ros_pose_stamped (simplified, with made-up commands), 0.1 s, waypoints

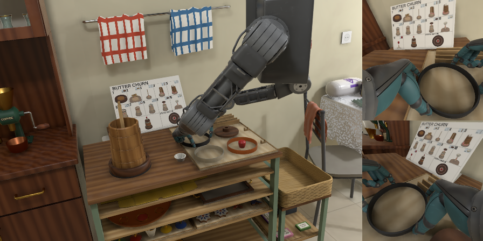R 401 -294 25, 16 38 -91, 92 -40 0, 58, tips 11 -3 124, 13 98 125, 6 44 74, -10 41 66. L 455 -177 24, -16 -38 -91, -92 39 -1, 60, tips 9 4 123, 13 -97 124, 6 -43 74, -10 -40 66. Base. Camera -45 1188 749, 33 -86 -38, -94 -32 -8
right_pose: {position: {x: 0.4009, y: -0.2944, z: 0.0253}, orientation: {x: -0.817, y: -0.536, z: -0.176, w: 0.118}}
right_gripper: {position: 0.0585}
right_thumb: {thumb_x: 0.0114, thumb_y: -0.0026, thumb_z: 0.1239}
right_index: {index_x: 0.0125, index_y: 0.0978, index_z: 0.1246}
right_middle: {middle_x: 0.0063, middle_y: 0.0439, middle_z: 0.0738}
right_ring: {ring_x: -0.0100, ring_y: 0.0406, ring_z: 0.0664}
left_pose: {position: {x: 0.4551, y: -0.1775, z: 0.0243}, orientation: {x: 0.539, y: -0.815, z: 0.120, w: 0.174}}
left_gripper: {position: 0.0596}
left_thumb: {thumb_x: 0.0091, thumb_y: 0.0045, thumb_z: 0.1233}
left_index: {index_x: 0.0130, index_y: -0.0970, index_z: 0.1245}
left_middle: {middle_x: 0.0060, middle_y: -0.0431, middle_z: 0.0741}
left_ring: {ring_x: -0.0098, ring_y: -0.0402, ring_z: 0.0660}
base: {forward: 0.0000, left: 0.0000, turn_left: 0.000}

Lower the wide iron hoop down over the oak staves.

right_pose: {position: {x: 0.4011, y: -0.2895, z: 0.0278}, orientation: {x: -0.814, y: -0.540, z: -0.177, w: 0.122}}
right_gripper: {position: 0.0435}
right_thumb: {thumb_x: 0.0159, thumb_y: 0.0019, thumb_z: 0.1249}
right_index: {index_x: 0.0164, index_y: 0.0912, index_z: 0.1262}
right_middle: {middle_x: 0.0063, middle_y: 0.0439, middle_z: 0.0718}
right_ring: {ring_x: -0.0100, ring_y: 0.0406, ring_z: 0.0639}
left_pose: {position: {x: 0.4504, y: -0.1834, z: 0.0261}, orientation: {x: 0.539, y: -0.814, z: 0.121, w: 0.178}}
left_gripper: {position: 0.0440}
left_thumb: {thumb_x: 0.0159, thumb_y: -0.0012, thumb_z: 0.1252}
left_index: {index_x: 0.0153, index_y: -0.0919, index_z: 0.1261}
left_middle: {middle_x: 0.0060, middle_y: -0.0432, middle_z: 0.0715}
left_ring: {ring_x: -0.0098, ring_y: -0.0402, ring_z: 0.0634}
base: {forward: -0.0001, left: 0.0000, turn_left: 0.000}
